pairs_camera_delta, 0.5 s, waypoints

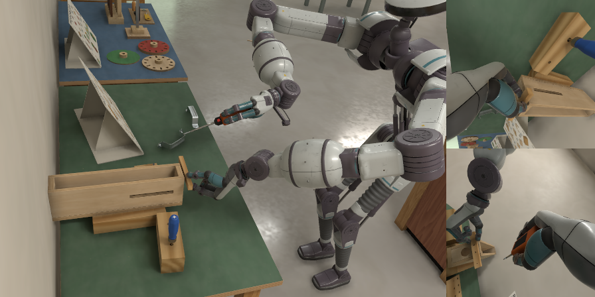R 20 -103 1404, -93 35 8, -9 -2 -100, 36, tips 22 30 153, 31 86 155, 6 87 155. L -103 105 1380, -95 -22 21, 4 -77 -64, 5, tips 22 -40 153, 24 -76 155, 9 -56 79. Base. Camera 1888, 13 -79 -60

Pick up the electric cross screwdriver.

R: position x=+63 y=+137 z=+68 rotation rx=+7.0 ry=-21.2 rz=+14.2 grip=-14 thumb thumb_x=+4 thumb_y=+37 thumb_z=-13 index index_x=-1 index_y=-27 index_z=-9 middle middle_x=+0 middle_y=-13 middle_z=-5 | L: position x=+0 y=+0 z=+0 grip=-5 thumb thumb_x=+3 thumb_y=-21 thumb_z=-7 index index_x=+3 index_y=+20 index_z=-7 middle middle_x=+0 middle_y=+0 middle_z=+0 | base forward=+0 left=+0 turn_left=+0.0
